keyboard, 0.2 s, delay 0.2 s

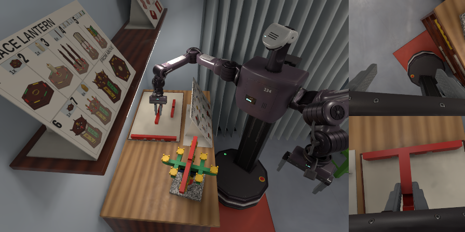R -134 865 925, -5 91 -42, -99 0 13, 19. L 412 629 323, 0 100 -1, -70 0 71, 110. Base. Camera 1806, -2 69 72, 100 3 0

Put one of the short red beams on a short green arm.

R> d12 r19 s42 e1 x19
